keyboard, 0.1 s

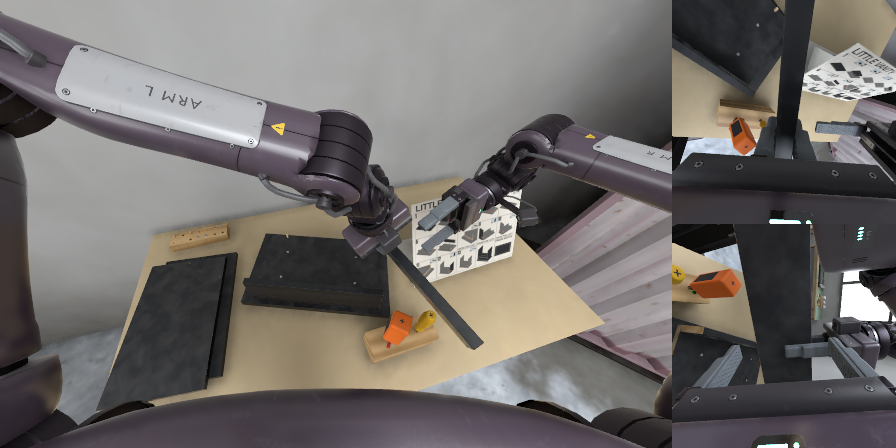R 185 365 273, -79 42 -45, -36 -91 -21, 110. L 106 387 266, 38 90 21, 78 -43 45, 18. Base. Head 0 50. Camera 1502, 0 77 64, 100 0 0

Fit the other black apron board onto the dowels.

R> r2 s3 L> x16
